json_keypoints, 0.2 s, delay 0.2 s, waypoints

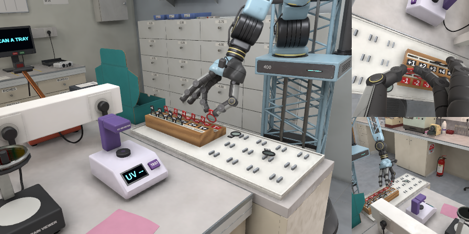R 688 -23 125, 47 -18 -87, 9 -96 25, 13, tips 0 -20 175, 30 97 176, 0 17 177, -30 96 176. Camera 1427 468 430, -70 -62 -35, -65 76 -5
{"arm": {"points": [632.0, -1.5, 229.2, 686.3, -7.3, 121.1, 689.4, -39.1, 129.4], "thumb": [0.0, -19.6, 175.5], "index": [30.3, 97.1, 175.7], "middle": [0.0, 16.7, 177.4], "ring": [-30.3, 96.3, 176.0]}}

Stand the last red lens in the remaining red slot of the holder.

{"arm": {"points": [612.2, -0.6, 221.5, 679.0, -15.2, 122.4, 679.1, -34.6, 127.4], "thumb": [0.0, -12.6, 173.0], "index": [30.3, 97.4, 175.5], "middle": [0.0, 6.3, 173.6], "ring": [-30.3, 96.2, 176.1]}}
